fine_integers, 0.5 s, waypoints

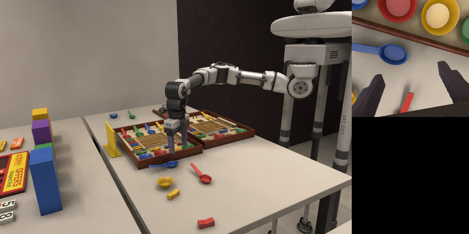R 823 -61 81, -1 0 -100, -87 -49 1, 76. Base. Camera 1232 778 492, -41 -86 -30, -89 44 -4
82284,-6118,8078,27056,-15841,-161,7647,0,0,0

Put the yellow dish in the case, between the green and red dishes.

93502,5649,6500,28639,-12731,-45,7647,-18,-25,-1
